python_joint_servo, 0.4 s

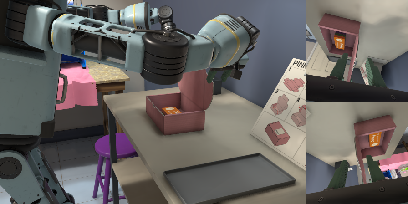R joints 86 42 -70 74 110 -74 -61, 569 -192 216, 4 64 -77, -100 5 -1, 42. L joints 91 36 -75 62 115 -78 -72, 588 193 216, -3 -63 -77, 100 -5 0, 41. Torso joints 499. Base. Camera 33 -1086 494, 31 89 -33, 94 -34 -1
right.servo_j([1.504, 0.726, -1.230, 1.295, 1.917, -1.284, -1.068])
right.gripper.move(0.042)
left.servo_j([1.580, 0.629, -1.317, 1.079, 2.010, -1.365, -1.251])
left.gripper.move(0.041)
torso.move(0.499)
base.move(0.000, 0.000, 0.000)

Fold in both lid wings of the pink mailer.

right.servo_j([1.459, 0.680, -1.239, 1.284, 1.888, -1.229, -1.061])
left.servo_j([1.533, 0.593, -1.321, 1.093, 1.980, -1.303, -1.235])
